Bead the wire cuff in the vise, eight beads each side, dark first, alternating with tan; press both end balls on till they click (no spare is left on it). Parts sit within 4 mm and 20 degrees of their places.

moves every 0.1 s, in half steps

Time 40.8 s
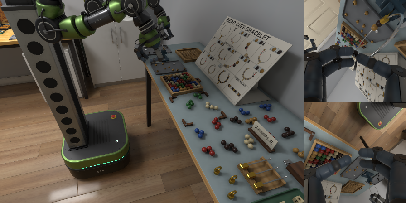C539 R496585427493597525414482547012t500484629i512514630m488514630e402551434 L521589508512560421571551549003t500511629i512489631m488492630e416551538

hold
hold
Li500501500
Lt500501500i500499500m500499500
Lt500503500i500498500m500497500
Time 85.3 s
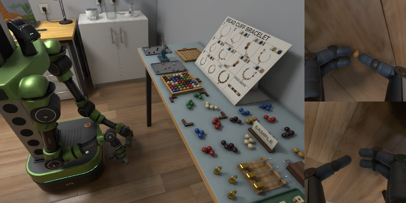C539 R449768420500600500423500564012t500484629i512514630m488514630e357726399 L450824502499600497527503596011t500515629i512486631m488486630e373724506

Lt500496500i500505500
Lt500496501i500505500m500505500
Lt500501500i500500499m500505500
Lm500505500
Lt500499499i500502499m500499500
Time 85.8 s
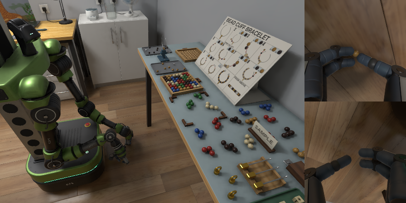C539 R449768420500600500423500564012t500484629i512514630m488514630e357726399 L450824502499600497527503596003t500512629i512489631m488494631e373724506

hold
hold
Lm500499500
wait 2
L500498500
L500492500
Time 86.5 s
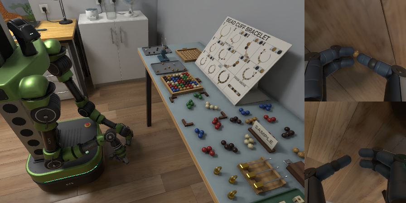C539 R449768420500600500423500564012t500484629i512514630m488514630e357726399 L450824502499600497527503596003t500511629i512490631m488492631e373724506

L500484500
L500468500
L497452503
L486438514
L472428531500502500500
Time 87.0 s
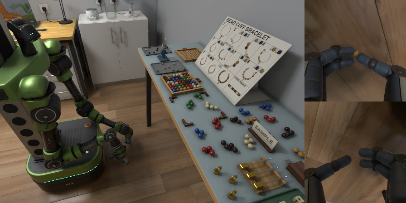C539 R449768420500600500423500564012t500484629i512514630m488514630e357726399 L449817502499600497527503596003t500511629i512490631m488492631e369725507

L456420549
L445412564501504499500
L438408574
L432408576503504500500
L432408579503504500500
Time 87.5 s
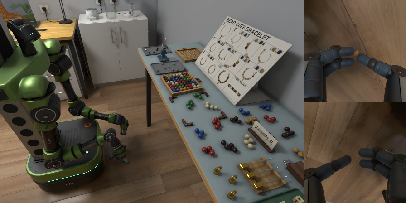C539 R449768420500600500423500564012t500484629i512514630m488514630e357726399 L439800514500600497529503596003t500511629i512490631m488492631e350728513

L431408578
L434408578503504500500
L435410574
L441416568503504500500
L446424562
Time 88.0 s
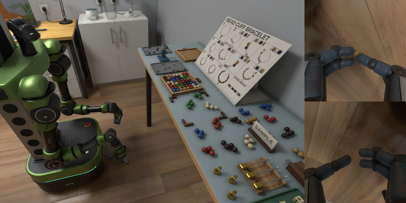C539 R449768420500600500423500564012t500484629i512514630m488514630e357726399 L425782529500600498531502595003t500511629i512490631m488492631e334727513

L453434555503502500500
L459442547503502500500
L466452537503502500500
L475462528
L482472521
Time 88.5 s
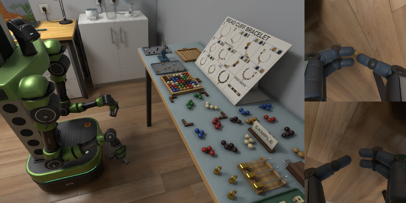C539 R449768420500600500423500564012t500484629i512514630m488514630e357726399 L417770539501600499533501594003t500511629i512490631m488492631e327726510

L489482514
hold
L497496503
L499498501
hold
hold
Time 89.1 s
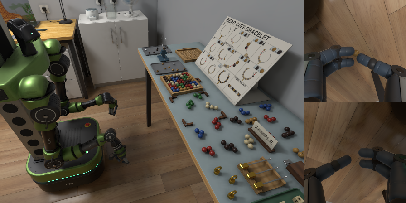C539 R449768420500600500423500564012t500484629i512514630m488514630e357726399 L416768540500600500533500594003t500511629i512490631m488492631e326726510

R500498500 L500498500
R500492500 L500492500
R500484500e500486500 L500484500e500486500
R500474500e499474499 L500474500e500474500
R499464499e499462499 L500466500e500462500
R499458499e499454499 L500458500e500454500
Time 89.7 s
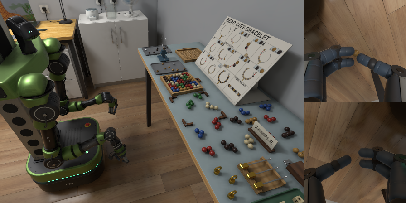C539 R449765420500600500423500564012t500484629i512514630m488514630e357723399 L416765540500600500533500594003t500511629i512490631m488492631e326723510

R499448499e500448500 L500448500e500448500
R500440500e500444500 L500438500e500444500
R500430500e503444500 L500430500e501444501
R500432500e503444500 L500432500e501444501
R499436501e500444500 L500438500e500444500
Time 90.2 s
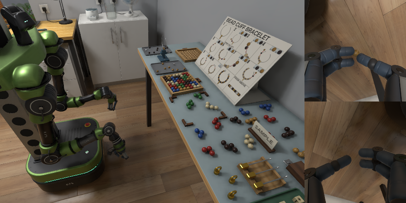C539 R449753420500600500423500564012t500484629i512514630m488514630e357712399 L416753541500600500533500594003t500511629i512490631m488492631e326712510

R499440501e500444500 L499440499e500444500
R499444501e500444500 L499444499e499444501
R500444500e500444500 L499444499e499444501
R500444500e500444500 L500444500e500444500
R500442500e500444500 L500442500e500444500
